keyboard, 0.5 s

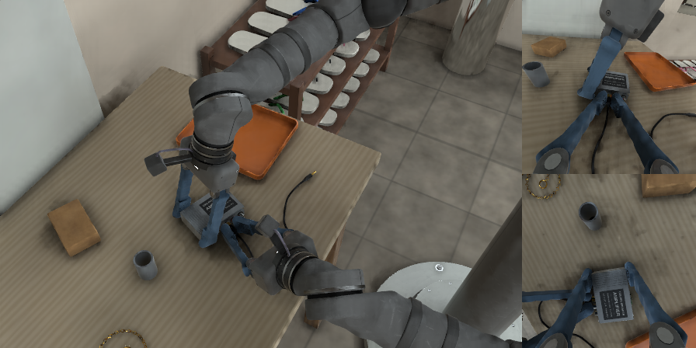R -117 742 479, -23 95 -21, -65 1 76, 64. L -48 743 466, -59 43 69, 76 0 65, 9. Camera 764, 0 78 62, 100 0 0

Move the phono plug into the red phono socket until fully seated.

R> x10 L> d7 s13 k1 e1 j1 x9
